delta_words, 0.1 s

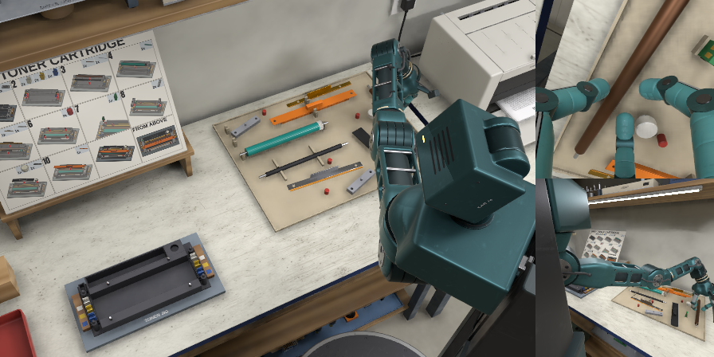R 376 1213 1137, -1 100 0, -90 0 -44, 33, tips 0 -25 152, 21 12 152, -22 12 152. Base. Camera 1252, 2 80 60, 100 -3 0

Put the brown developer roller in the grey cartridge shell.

R down 13 tipaway 0 open 1t500500500i501500500m499501500 B500500500
